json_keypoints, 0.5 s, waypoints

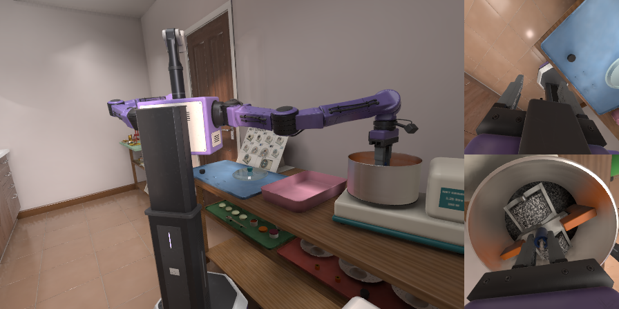R -18 -811 214, 0 0 -100, -73 68 0, 25. L 450 271 293, 0 0 -100, 0 -100 0, 72. Base. Camera -932 -547 463, 93 30 -22, 29 -96 -7
{"right": {"points": [-18.2, -810.2, 334.3, -1.7, -826.1, 214.3, -35.0, -795.1, 214.3]}, "left": {"points": [450.3, 271.0, 413.3, 450.2, 224.5, 293.4, 450.1, 316.6, 293.1]}, "base": [0.0, 0.0, 0.000]}

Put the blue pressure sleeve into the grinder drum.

{"right": {"points": [-17.8, -811.1, 333.2, 6.8, -834.0, 213.0, -43.4, -787.4, 213.3]}, "left": {"points": [440.9, 297.5, 412.8, 446.2, 251.5, 292.9, 446.2, 343.5, 292.9]}}
